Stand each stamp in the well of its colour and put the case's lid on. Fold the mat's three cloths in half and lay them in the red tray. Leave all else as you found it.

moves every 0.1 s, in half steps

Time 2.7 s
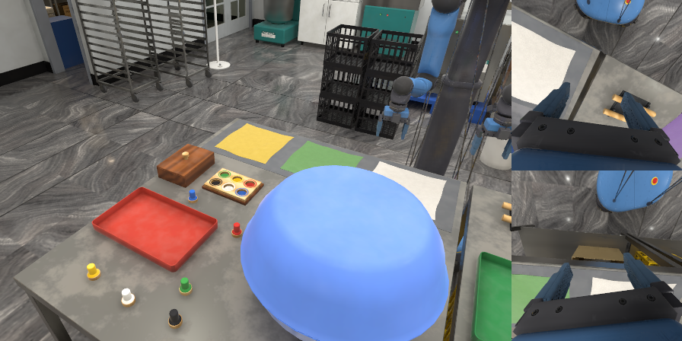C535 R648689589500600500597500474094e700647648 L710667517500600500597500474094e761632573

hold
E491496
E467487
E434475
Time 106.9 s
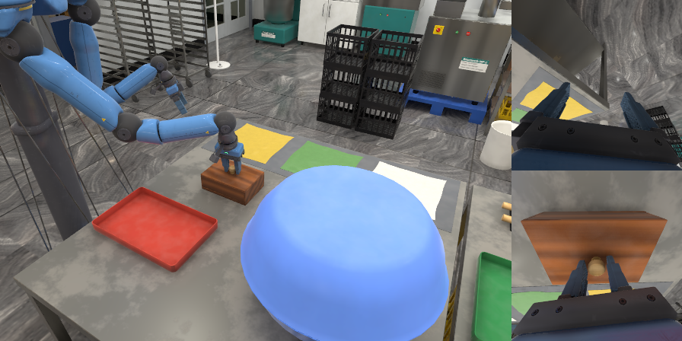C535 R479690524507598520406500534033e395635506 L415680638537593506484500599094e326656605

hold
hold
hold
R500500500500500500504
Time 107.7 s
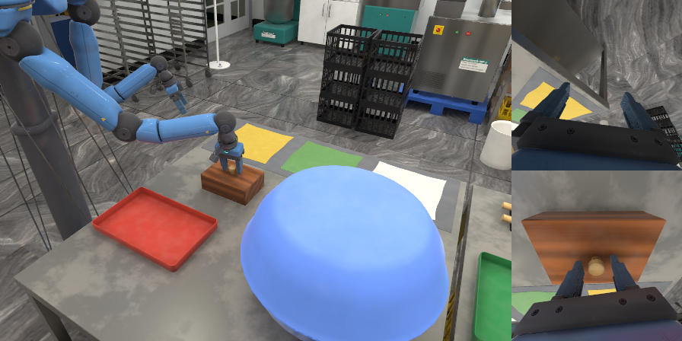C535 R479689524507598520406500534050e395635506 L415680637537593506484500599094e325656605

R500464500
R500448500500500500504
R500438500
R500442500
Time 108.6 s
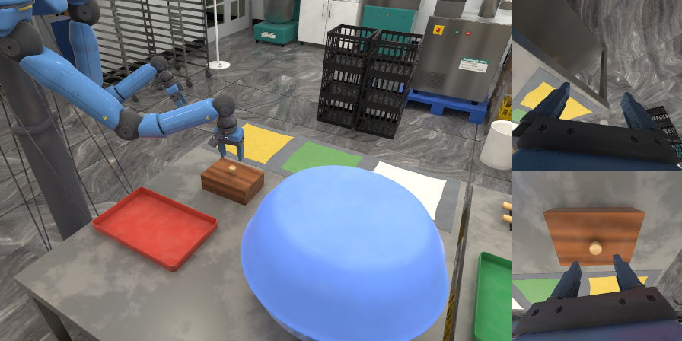C535 R479675523507598520406500534060e396633506 L415680637537593506484500599094e325656605

hold
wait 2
R496502501 L508500492502508501500
R494502502500498500500 L518498482502514501497
R492500502499496498500 L528498475505520503500
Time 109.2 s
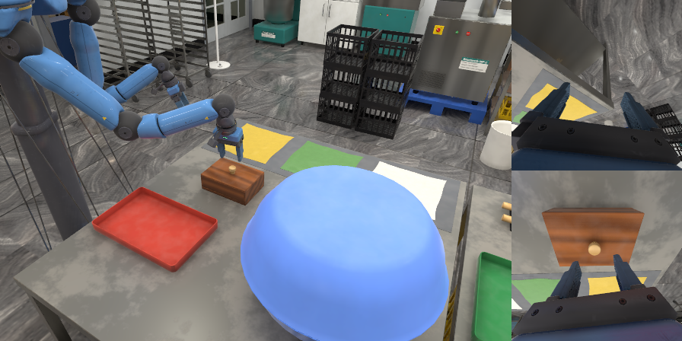C535 R478675524507598520406500534060e396634506 L417680636537593505489499599094e327656606

R488500501499494498500 L536498467507528504494
R486502502499494498500 L543498461507532504500
R487500504501494498500 L545498460507534504500
R485500504501492498500 L546498458507536504500
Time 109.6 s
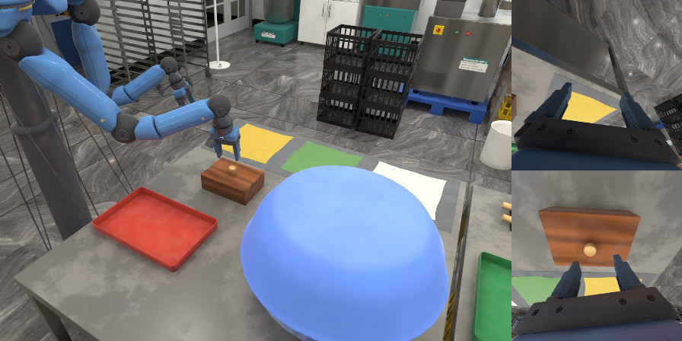C535 R475675524508598521404502529060e393636506 L427680626534594502517492598088e335657609

R484500502499492496500 L548498457507536504495
R487500504499492496500 L546498458507536504500
R487502504501494498503 L546498458508536506500
R486502502501494498500 L546498458508536506500
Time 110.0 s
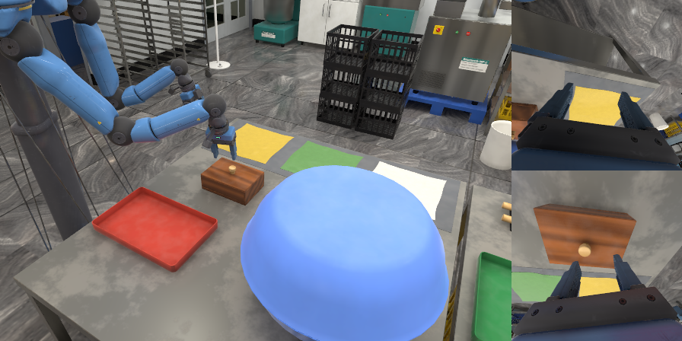C535 R472675525510597521403504524060e390639506 L437679618531595499540488591083e346656611

R486500502499492498500 L544496458507536504495
R485500504499492498500 L536496459507536504500
R485500504501494498500 L530496458509536504500
R484500502501494496500 L525496457509534504500
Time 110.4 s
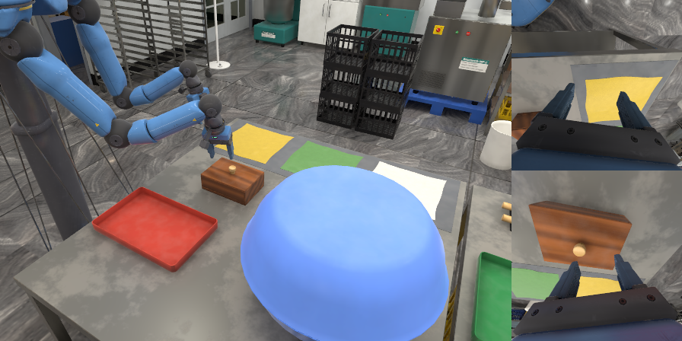C535 R469675526511597522402507518063e387641506 L446679607526596498567484573078e356655610

R484502502499492496500 L521496457507534504495
R485500504499492498500 L521498457507536504500
R487500504501492498500 L522498459507536504500
R487502504501494498500 L522496459507536504500
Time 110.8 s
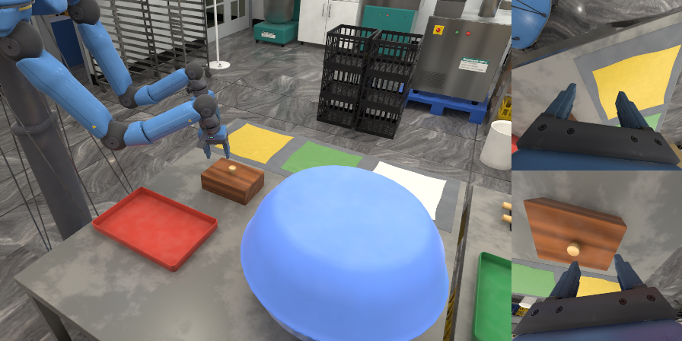C535 R465676527512597522401509512063e383643506 L451678598522598497585483551073e364653607

R486500502501494498500 L521496457507536504496
R484500502501492496500 L519496457508534506500
R484502502499492496500 L520496459508534506497
R487500504499494498500 L520498459507536504500
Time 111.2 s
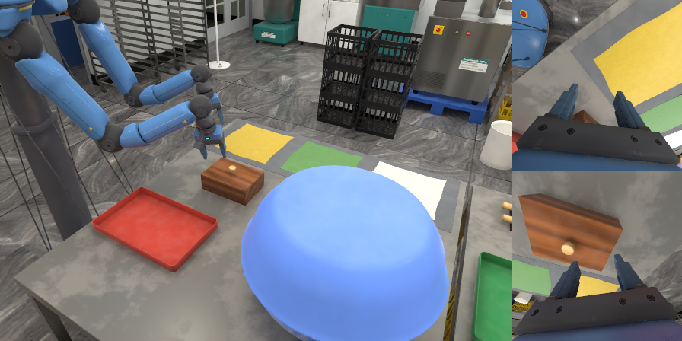C535 R462676527513596523401512507063e380645506 L455678588517599498596484524066e372650604

R487500504501494498500 L520498461507534504500
R488500503501494498500 L517498466507528502500
R490500503499494498500 L515496471505524503500
R492500502 L510498478505518503500
